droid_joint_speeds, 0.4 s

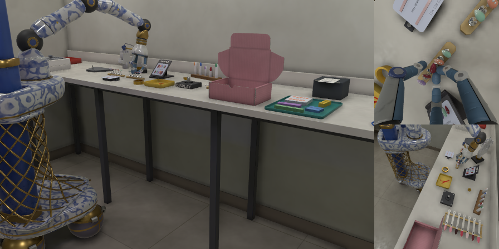R joints 40 53 -2 64 1 76 -26, 463 -351 839, -19 15 -97, 94 -26 -22, 17, tips 0 -31 149, 7 4 147, -8 4 147. Torso joints 469. Base. Camera -1387 -1100 1153, 92 23 -30, 24 -97 -1

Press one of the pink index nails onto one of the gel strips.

[0.00, 0.00, 0.00, 0.00, 0.00, 0.00, 0.00, 0.92, 0.000, 0.020, -0.003, 0.000, 0.000, 0.000, 0.000, 0.000, 0.000, 0.000, 0.000, 0.000, 0.000]
